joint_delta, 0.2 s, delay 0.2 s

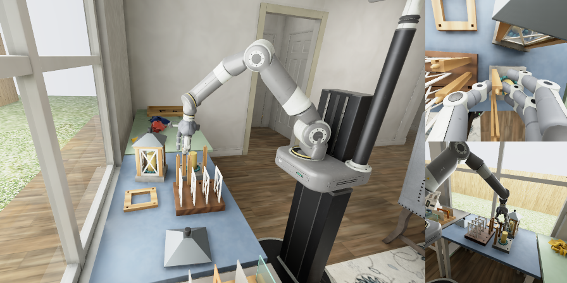R joints 21 37 -26 97 10 51 25, 530 -390 195, 10 -7 -99, -10 -99 6, 14, tips 0 -19 177, 30 30 178, 0 19 179, -30 31 178. Torso joints 797. Base. Camera 771 648 665, -34 -87 -36, -94 34 6

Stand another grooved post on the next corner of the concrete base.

R498495497498495507500499t500500499i500500500m500500500r500500500 B500500500
